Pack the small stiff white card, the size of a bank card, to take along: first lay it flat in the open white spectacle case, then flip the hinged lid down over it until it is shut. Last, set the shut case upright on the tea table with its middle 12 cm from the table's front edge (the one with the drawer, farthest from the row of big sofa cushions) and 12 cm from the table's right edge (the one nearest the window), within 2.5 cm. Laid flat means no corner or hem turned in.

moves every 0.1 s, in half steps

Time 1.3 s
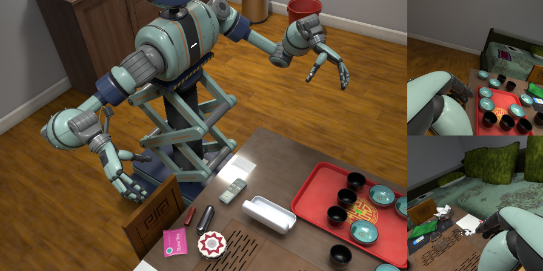C545 R445692407577564502499504400096t515488623i521606624m504606625r487607622e357710477 L589696504472568432406495533096t515512623i521394624m504394625r487393622e566726598

R499498502 L499498502
R497496501 L499496502
R496488502e504478483 L496486502e499488494
R498474503e502466485 L496474502e499476494
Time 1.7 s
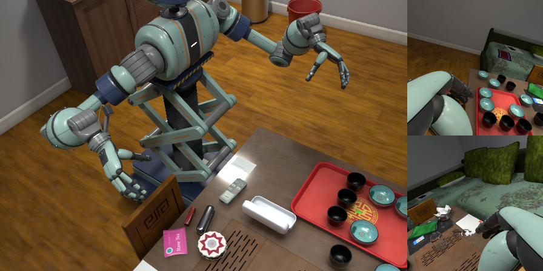C545 R445690407577564502499504400096t515488623i521606624m504606625r487607622e357710476 L589694504472568432406495534096t515512623i521394624m504394625r487393622e566725598

R499464502e502454485 L499464502e499466494
R497456501e504448483 L499456502e500460493
R497450501e504444479 L497448501e502454489
R497450501e504446479 L497450501e503454492
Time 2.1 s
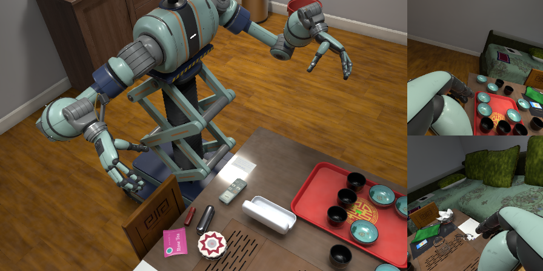C545 R445680407577564502500504400096t515488623i521606624m504606625r487607622e357701476 L589684504472568432406495533096t515512623i521394624m504394625r487393622e566716597

R497456501e505448482 L497456501e499458494
R496458502e504448483 L498458503e499460494
R498460503e502448485 L498458503e499462494
R499462502e504450483 L497460501e499462494
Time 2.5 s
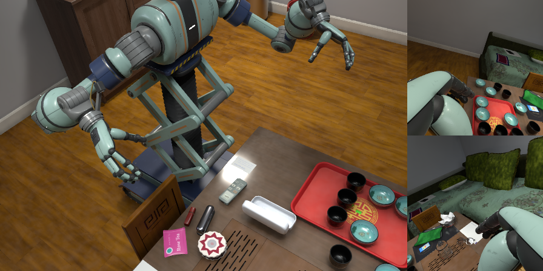C545 R445670407577564502499504400096t515488623i521606624m504606625r487607622e357692476 L589675504472568432406495533096t515512623i521394624m504394625r487393622e566707597

R497458501e505448482 L497458501e500460493
R497460501e504450483 L497460501e499462494
R496462502e504450483 L496460502e499462494
R496460502e504448483 L498458503e500460493
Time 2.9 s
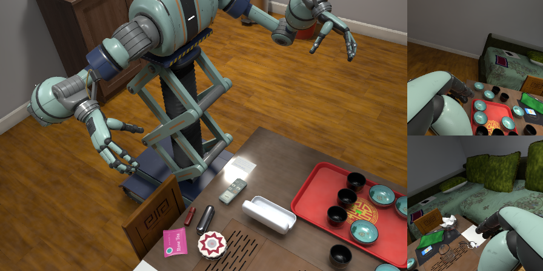C545 R445662407577564502499504400096t515488623i521606624m504606625r487607622e357683476 L589666504472568432406495533096t515512623i521394624m504394625r487393622e566698597

R496460502e505448482 L499458502e500460493
R497460501e505448482 L497460501e499460494
R499460502e505448482 L497462501e499462494
R499460502e505448482 L499460502e499462494
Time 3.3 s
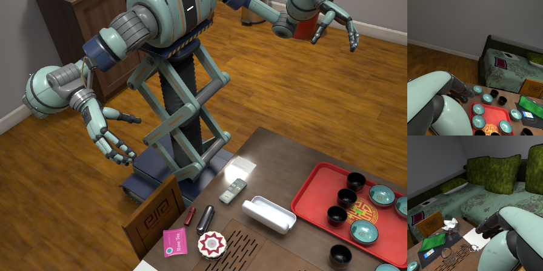C545 R445653407577564502499504400096t515488623i521606624m504606625r487607622e357674476 L589657504472568432406495534096t515512623i521394624m504394625r487393622e566689598

R496460502e505448482 L498458503e500460493
R496460502e504448483 L496460502e500460493
R497466501e502450485 L496466502e496464495
R497476501e503456488 L499476502e494472498
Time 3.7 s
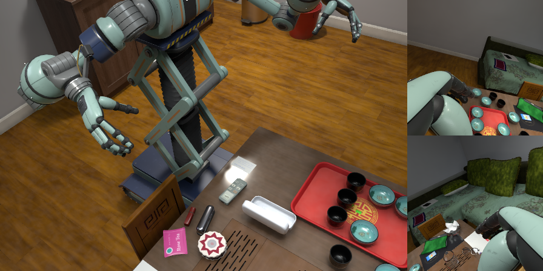C545 R445645407577564502499504400096t515488623i521606624m504606625r487607622e357666476 L589649504472568432406495534096t515512623i521394624m504394625r487393622e566681598

R496488502e504470486 L499486502
hold
hold
R497496501
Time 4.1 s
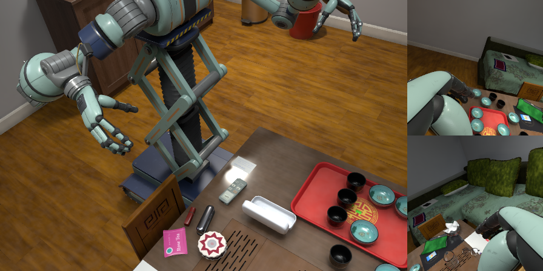C545 R445645407577564502499504400096t515488623i521606624m504606625r487607622e357664477 L589649504472568432406495534096t515512623i521394624m504394625r487393622e565679598

hold
hold
Rm500497500
Ri498500500m500480498r500487501
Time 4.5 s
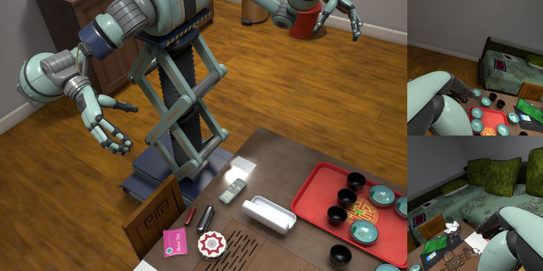C545 R445645407577564502499504400096t515488623i521606624m504604625r487606622e357664477 L589649504472568432406495534096t515512623i521394624m504394625r487393622e565679598

Ri496500500m501453483r500460494
Ri495500500m502444459r502439468
Rm502459454r503448451
Ri498500500m501483466r503474452
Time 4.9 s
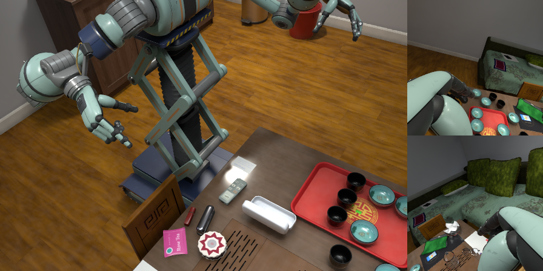C545 R445645407577564502499504400072t515488623i516604624m506545583r490541584e357664477 L589649504472568432406495534096t515512623i521394624m504394625r487393622e566679598

Rm501497486
Rm500500495r500501490
Rm500500499r500500497
Rr500500499e511496476
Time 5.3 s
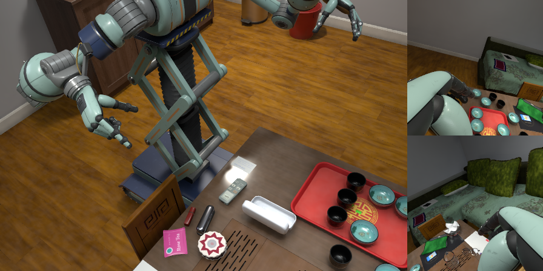C545 R445645407577564502500504400072t515488623i516605624m506544574r490540566e357664477 L589649504472568432406495534096t515512623i521394624m504394625r487393622e565679598

Re524514470
Re531522465
R497496501e531520465
Re533520467
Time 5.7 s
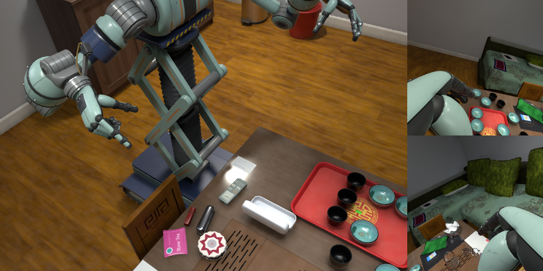C545 R445645407577564502499504400072t515488623i516605624m506544575r490540566e362670474 L589649504472568432406495533096t515512623i521394624m504394625r487393622e566679598

Re535520468
Re537520469
Re537518469
Re537516469
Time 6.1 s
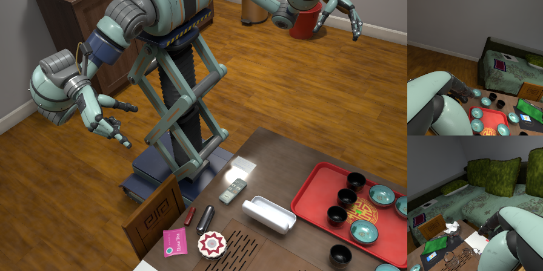C545 R445645407577564502500504400072t515488623i516605624m506544575r490540566e370677471 L589649504472568432406495533096t515512623i521394624m504394625r487393622e566679598

Re538516470
R498498503t500501500i500499500e539516473
R506510513498494506500t500504501i500496501e522508483
R516528527496486514500t500508501i500493501
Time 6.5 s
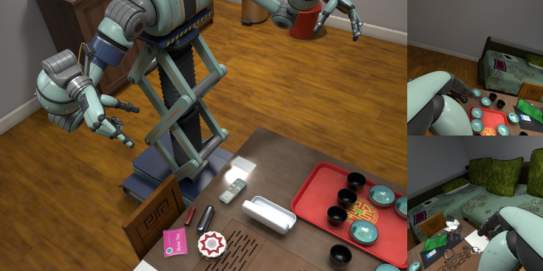C545 R446647409575566504503503400068t515490624i516603624m506544575r490540566e377682468 L589649504472568432406495533096t515512623i521394624m504394625r487393622e566679598

R526548540493476522500t500510501i500491501
R534562550493468526500t500511501i500489501
R539570554492464528500t499511500i499489500
R542572553491460530500t499505500i499494500
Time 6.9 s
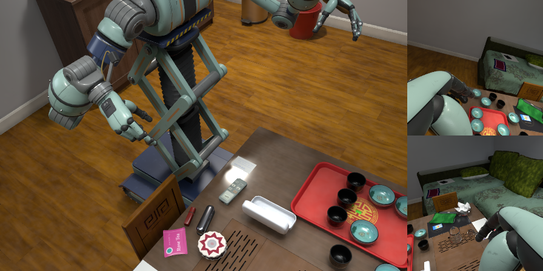C545 R454662420557581516527500404048t515504625i515589625m506544575r490540566e375684472 L589649504472568432406495534096t515512623i521394624m504394625r487393622e566679598

R543574551490454531500t500504500i500496500
R541576547489450529500t500502500i500497500
R542578550489446529500t501508500i501492500m500500498r500500499
R543574551488444526500t500501500i500499500m500500499r500501500
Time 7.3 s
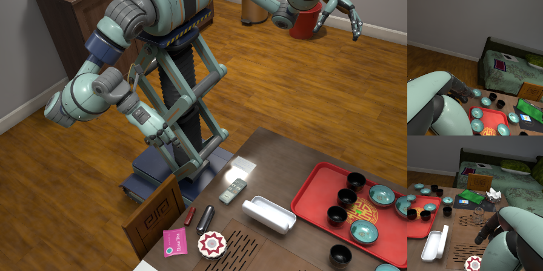C545 R464680431528593525562502422040t515509625i515583625m506544574r490540566e372681472 L589649504472568432406495533096t515512623i521394624m504394625r487393622e566679598

R543572556486440522500t500501500r500501500
R542570560487438517500t500498500m500500501r500500501
R542568565488436516500
R538566567486434515500
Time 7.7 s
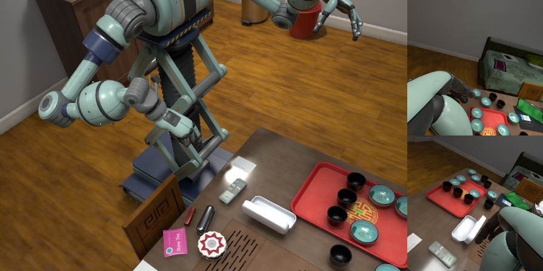C545 R473696445502597522591507460042t515507625i515586625m506544574r490540566e372676465 L589649504472568432406495533096t515512623i521394624m504394625r487393622e566679598

R534562569485432512500
R530556571486430508500
R527550569485430505500
R523546569485430505500
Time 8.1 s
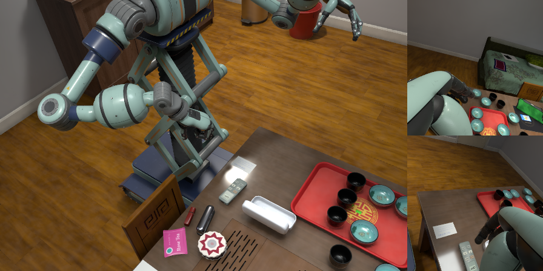C545 R480709460487599507599513511042t515507625i515586625m506544574r490540567e378669454 L589649504472568432406495533096t515512623i521394624m504394625r487393622e566679598

R519540564485430502500
R518538561487428499500e570550487
R518536557488428497500e570560497
R517536551486430496500
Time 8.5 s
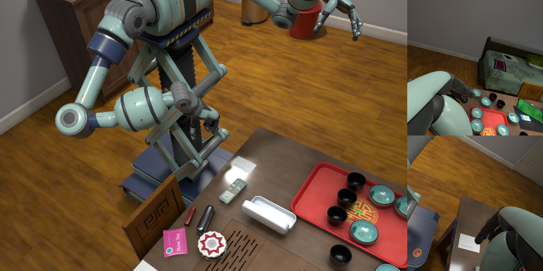C545 R484718472488599489578516560042t515507625i515586625m506544574r490540567e390675450 L589649504472568432406495533096t515512623i521394624m504394625r487393622e565679598

R517538544486430496500
R520540539487428494500
R522540533490430494500
R522540528490430494500
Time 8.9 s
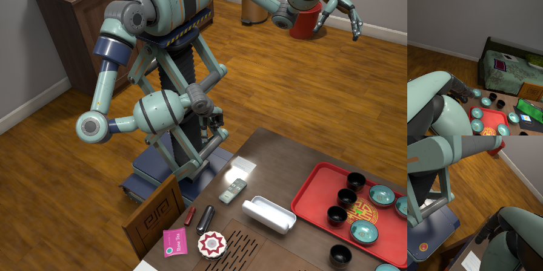C545 R490727480502597476536521591042t515507625i515586625m506544574r490540567e402683451 L589649504472568432406495533096t515512623i521394624m504394625r487393622e566679598

R523540524488428492500
R525540521488430492500
R527540517490430494500
R529540514492428495500
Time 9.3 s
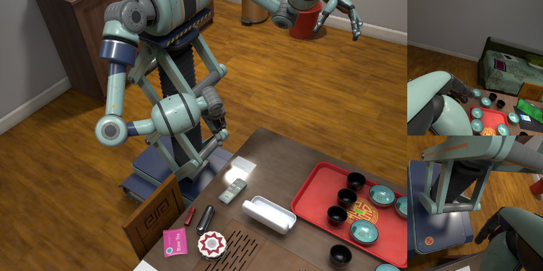C545 R497737484521594475485528595042t515507625i515586625m506544574r490540567e414687451 L589649504472568432406495533096t515512623i521394624m504394625r487393622e566679598

R530540512493428493500
R529540511493430493500e566516509
R530550509492432495500e565518513
R532562509492436495500
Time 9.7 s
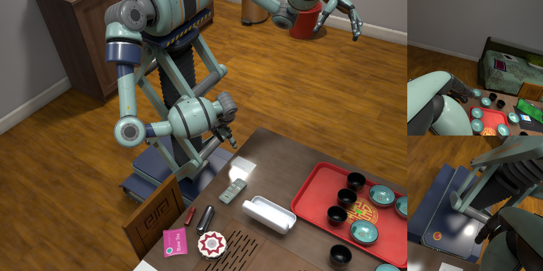C545 R505748487537592485440535572042t515507625i515586625m506544574r490540567e426691453 L589649504472568432406495533096t515512623i521394624m504394625r487393622e566679598

R528570508495456497500
R520576506498480499500
R511566505499494497500
R507550504
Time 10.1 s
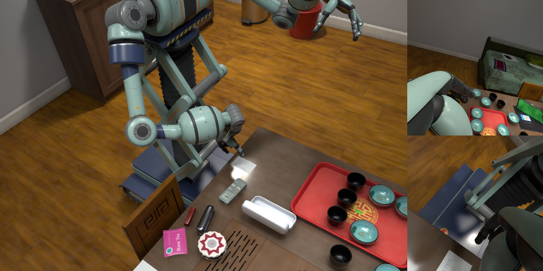C545 R509763488540591490430537561042t515507625i515586625m506544574r490540567e433694457 L589649504472568432406495533096t515512623i521394624m504394625r487393622e566679598

R502524504
R499506502
R497498501500500500500
hold
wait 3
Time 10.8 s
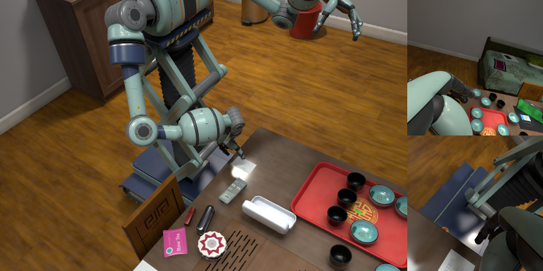C545 R509765488540591490430537561042t515507625i515586625m506544574r490540567e434695458 L589649504472568432406495534096t515512623i521394624m504394625r487393622e566679598

hold
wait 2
R496504502
R496508502
R499510502
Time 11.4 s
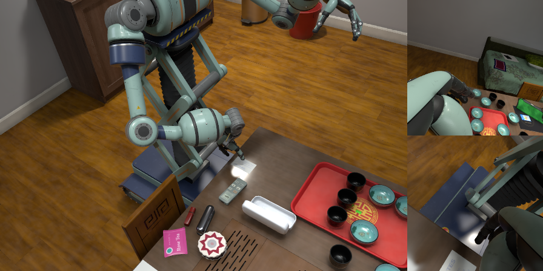C545 R509767488540591490430537561042t515507625i515586625m506544574r490540567e434695458 L589649504472568432406495534096t515512623i521394624m504394625r487393622e566679598

R499510502
R499510502
R499510502
R496510502
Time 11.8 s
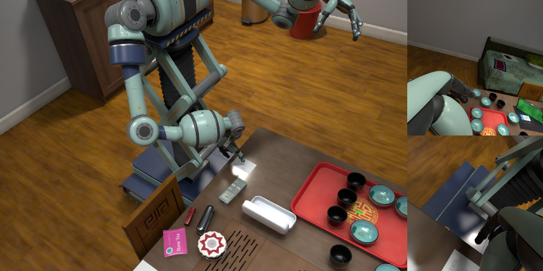C545 R509769488540591490430537561042t515507625i515586625m506544574r490540567e434696459 L589649504472568432406495534096t515512623i521394624m504394625r487393622e566679598

R496510502
R499510502
R500508500
R497508501
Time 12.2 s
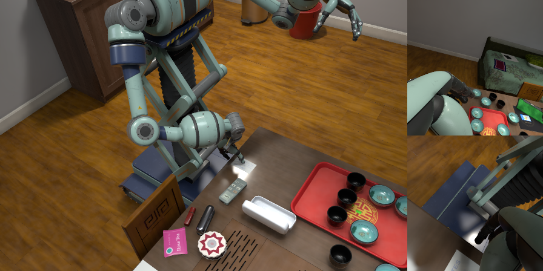C545 R510771488540591490430537562042t515507625i515586625m506544574r490540567e434697460 L589649504472568432406495533096t515512623i521394624m504394625r487393622e566679598

R497510501
R497510501
R497498501
hold
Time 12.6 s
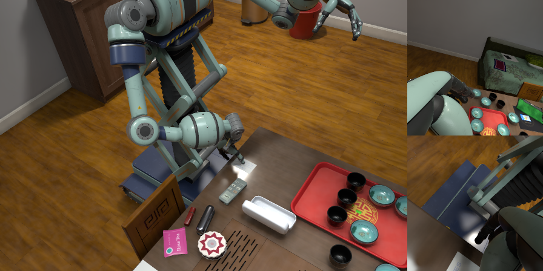C545 R509772489540591490430537561043t515506624i515586625m506544574r490540567e434697460 L589649504472568432406495534096t515512623i521394624m504394625r487393622e566679598

R500498500t500502500
hold
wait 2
R497500501
R496502502
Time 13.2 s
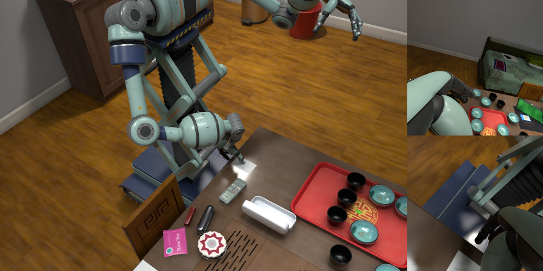C545 R509772488540591490430537561043t515507624i515586625m506544574r490540567e434697460 L589649504472568432406495534096t515512623i521394624m504394625r487393622e566679598

R486502510
R474502519t501501500
R469500523t501502500
R468500525t501503500
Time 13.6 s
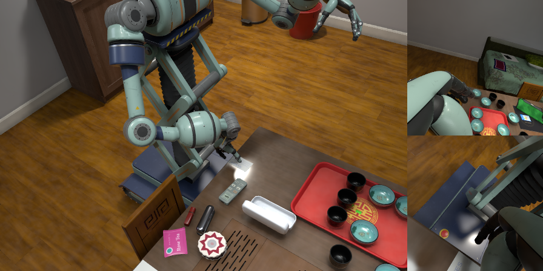C545 R505773491540591490430537561044t515506624i515586625m506544574r490540567e431697460 L589649504472568432406495534096t515512623i521394624m504394625r487393622e566679598

R469502523
R473500521t501503500
R481500514t502504500
hold
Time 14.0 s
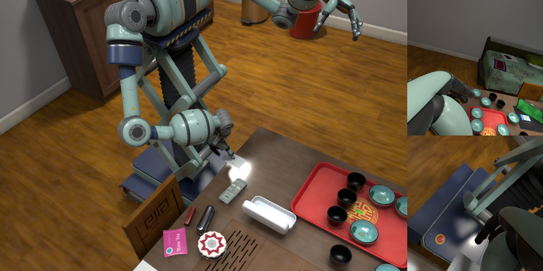C545 R500773495540591490431538561043t515506624i515586625m506544574r490540567e427698461 L589649504472568432406495534096t515512623i521394624m504394625r487393622e566679598

hold
hold
R497498501495502492500t501505500i500497500
R498496499486504484500t500506500i500495500
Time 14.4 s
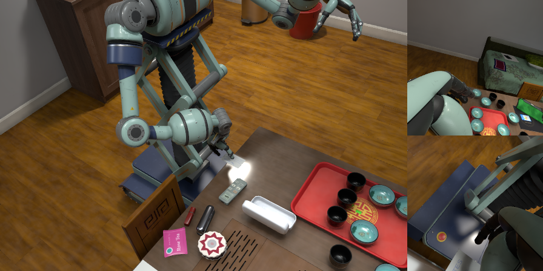C545 R500772495544589487433542561039t516510624i515585625m506544574r490540567e426697460 L589649504472568432406495534096t515512623i521394624m504394625r487393622e566679598

R500498496481506478500t500505500 L496498502
R503500492479506473500t499504500i500495500
R506502490481506471500t500504500i500495500
R509504489479506473500i500495500
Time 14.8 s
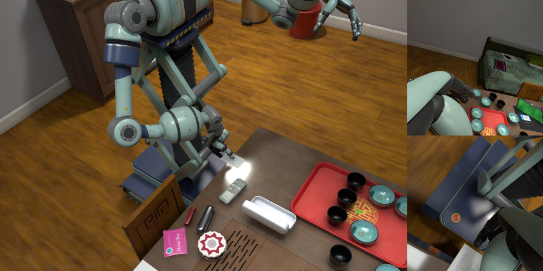C545 R502772492559575471446563556031t515515624i515578625m506544574r490540567e419698461 L589649504472568432406495534096t515512623i521394624m504394625r487393622e566679598

R508502491480506475500t500504500i500495500
R507496493483504478500i500495500
R506492494490502486500t500504500i500495500
R504488498t500503500i500495500
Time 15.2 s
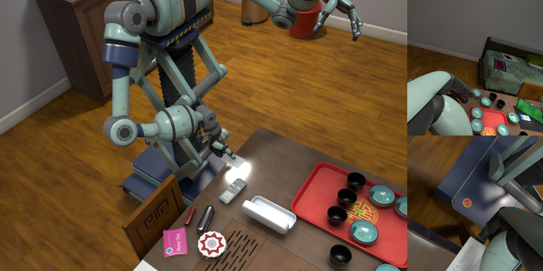C545 R504771490567564463457575550025t515518624i515573626m506544574r490540567e415699464 L589649504472568432406495534096t515512623i521394624m504394625r487393622e566679598

R503482499t500504500i500495500
R500478500i500495500
R498476503t500504500i500495500
R495476504i500495500
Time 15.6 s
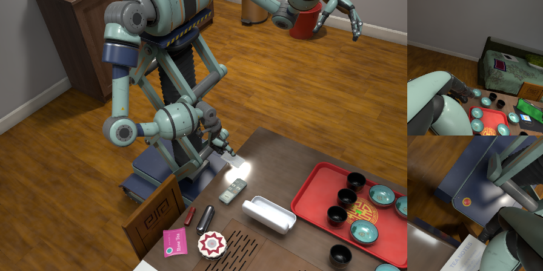C545 R504767490567564463457575550018t515522624i516567626m506544574r490540567e415698462 L589649504472568432406495534096t515512623i521394624m504394625r487393622e566679598

R498474503t500504500i500495500
R500474500i500494500
R503476499t500504500i500494500
R504482498t500504500i500494500
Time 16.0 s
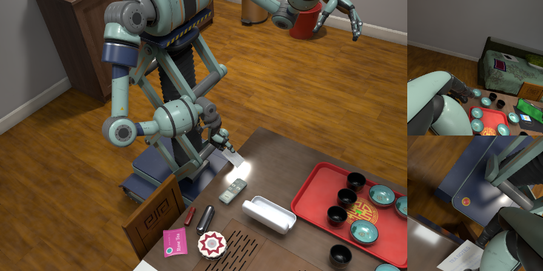C545 R505761490567564463457575550011t515526624i516560626m506544574r490540567e415697461 L589649504472568432406495534096t515512623i521394624m504394625r487393622e566679598

R503488499t500504500i501494500
R501494503t500504500i501494500
R498496503t500504500i501494499
R499496502t499504500i500494499
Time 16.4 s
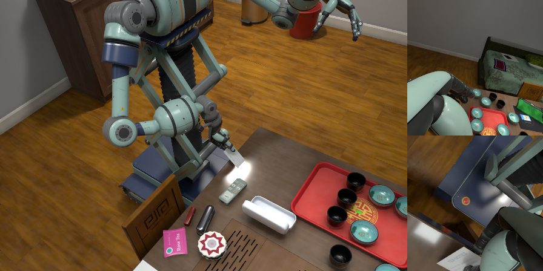C545 R505760490567564463457575550002t516531624i517553625m506544574r490540567e416697460 L589649504472568432406495534096t515512623i521394624m504394625r487393622e566679598

R499494502t499504500i500495499
R500490500t499504500
R502482497t500504500i500497499
R506476494t500505500i500497499
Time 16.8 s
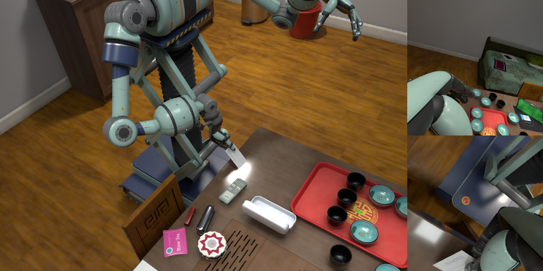C545 R506757489567564463457575550000t515535624i517550625m506544574r490540567e416696460 L589649504472568432406495534096t515512623i521394624m504394625r487393622e566679598

R509474494t500505500
R509474494t500506500
R504482498t500506500e513502499
Rt501507500
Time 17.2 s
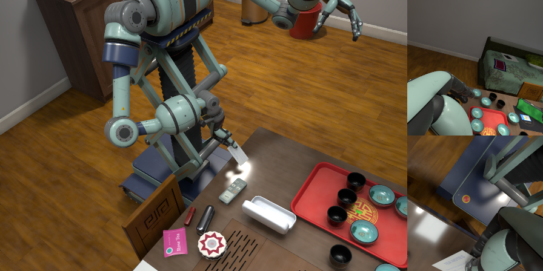C545 R508753488567564463457575550000t514537625i517551626m506544574r490540567e418695459 L589649504472568432406495534096t515512623i521394624m504394625r487393622e566679598

Rt501506499i500499500
Rt501509497i501494498m500500499r500500499
Rt502513495i502488496m500500497r500500497
R501498498t502514495i502487495
R506488483t502513496i502489496m500500497r500500497
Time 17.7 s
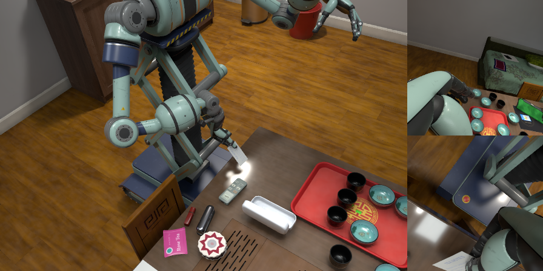C545 R508753488567564463457575550000t514538625i517551626m506544572r490540564e418696459 L589649504472568432406495533096t515512623i521394624m504394625r487393622e566679598

R514478464502500501500t502512496i502491497m500500497r500500497
R522468443504498500500t501511497m500500497r500500497
R531462429506498502500t501510497i501492497m500500497r500500497
R537464419505498503500m500500497r500500497
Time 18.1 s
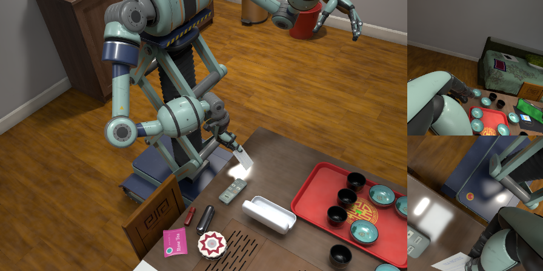C545 R513747476567565465456573552000t515538626i517551625m506544568r490540561e420690452 L589649504472568432406495533096t515512623i521394624m504394625r487393622e566679598

R541470413506498502500r500501498
R542480411508498503500t501512497i501492498
R544488412508498503500
R546494413506498502500
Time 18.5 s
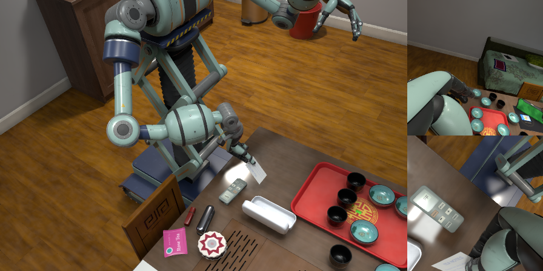C545 R523742457566569470453569555000t514539625i517552626m506544566r490541559e425683446 L589649504472568432406495533096t515512623i521394624m504394625r487393622e566679598

R543498414506498502500
R539502416506498502500
R533508422504498500500r500500501
R524514425503498502500
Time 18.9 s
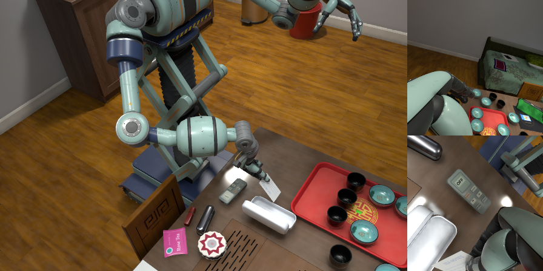C545 R532744438566571475451566558000t514539625i516552626m506544566r490541559e434680444 L589649504472568432406495533096t515512623i521394624m504394625r487393622e566679598

R515516431m500500501
R511514445500500500500
R506510461
R501504479
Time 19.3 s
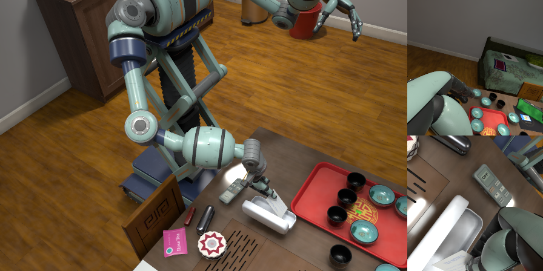C545 R536747425565572476450565558000t514539625i516552626m506544567r490541560e440679444 L589649504472568432406495533096t515512623i521394624m504394625r487393622e566679598

hold
hold
R496498502
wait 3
R496498502
hold
